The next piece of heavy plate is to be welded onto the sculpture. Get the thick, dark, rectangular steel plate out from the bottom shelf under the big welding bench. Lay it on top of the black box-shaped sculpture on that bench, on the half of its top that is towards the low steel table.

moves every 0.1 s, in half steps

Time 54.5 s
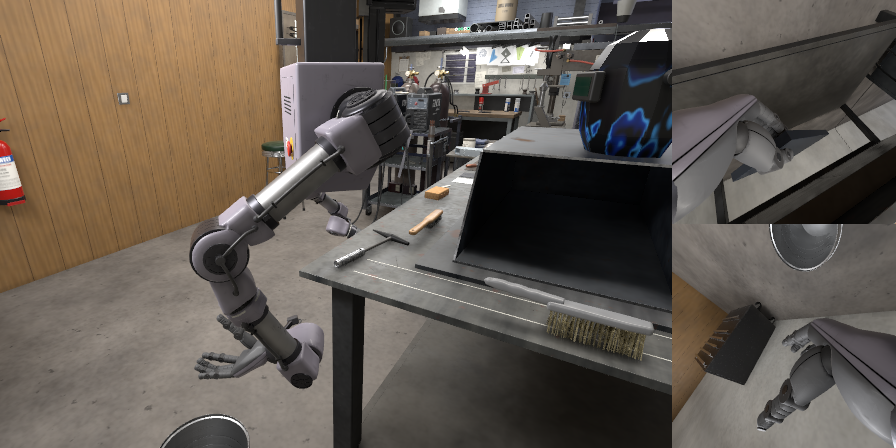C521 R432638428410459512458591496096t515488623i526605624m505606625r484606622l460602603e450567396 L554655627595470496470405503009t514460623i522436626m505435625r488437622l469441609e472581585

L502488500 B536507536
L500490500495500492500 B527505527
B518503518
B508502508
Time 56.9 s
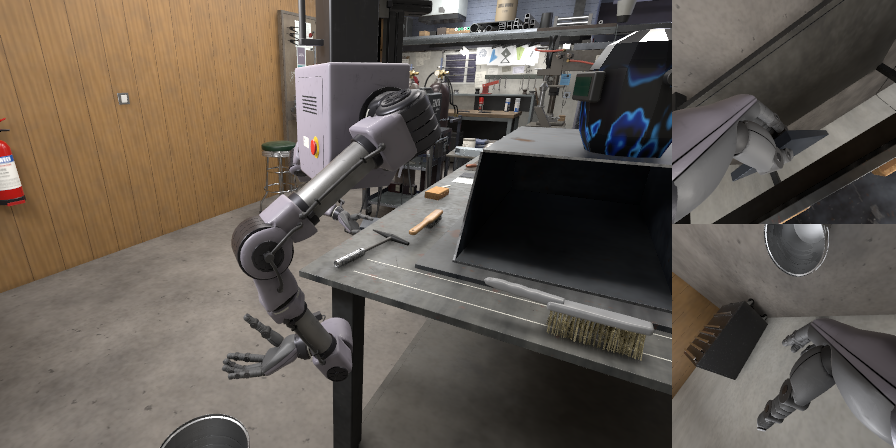C521 R444638428409459506458591493096t515488623i526605624m505606625r484606622l460602603e468567398 L537638627585470457473405512009t514460623i522436626m505435626r488436622l469441609e469569597

L462452504495518490500
L463452510495516492500
L465452512495514492500
L469452515495512492500
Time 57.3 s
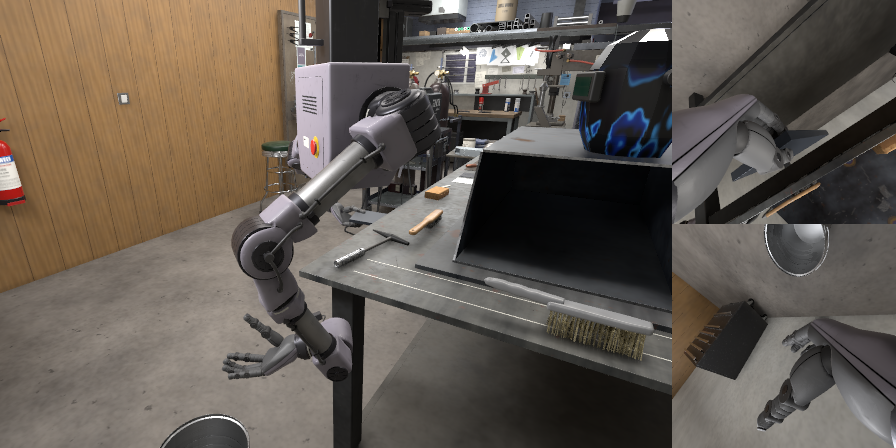C521 R444638428409459506458591493096t515488623i526605624m505606625r484606622l460602603e468567398 L528630628579469447473405515009t514460623i522436626m505435626r488436622l469441609e468564600

L474450519495510492500
L480448520493508495500
L484442524493508495500
L490438525493510493500
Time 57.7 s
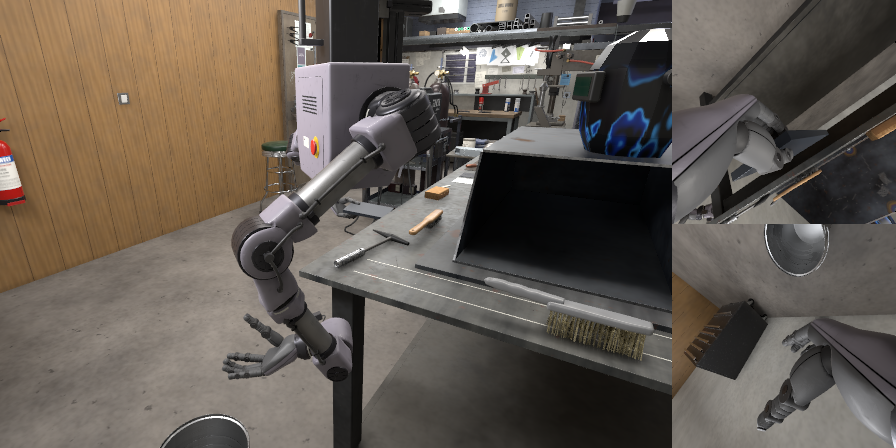C521 R444638428409459506458591493096t515488623i526605624m505606625r484606622l460602603e468567398 L524621632576470443475405517009t514460623i522436626m505435626r488436622l469441609e467557604

L501436528495510492500
L511432531495510494500
L526426534493510495500
L538420536493508495500
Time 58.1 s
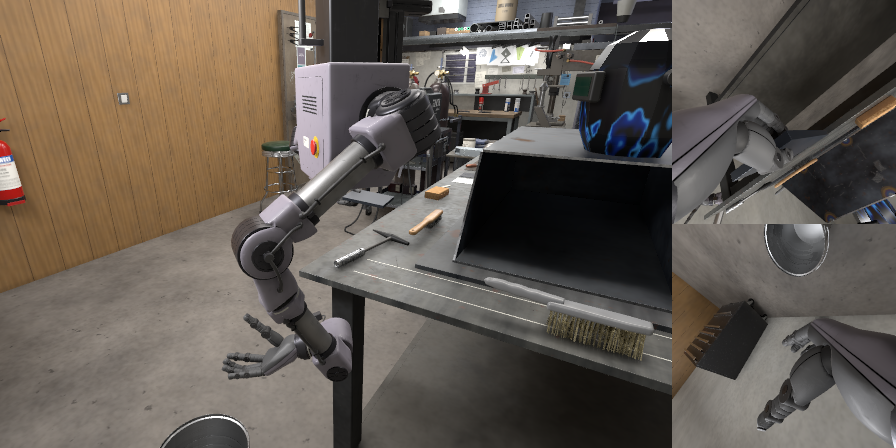C521 R444638428409459506458591493096t515488623i526605624m505606625r484606622l460602603e468567398 L526609638572470437476405518009t514460623i522436626m505435626r488436622l469441609e470551608

L556414539493506493500
L569412541493504493500
L576412541
L576412539
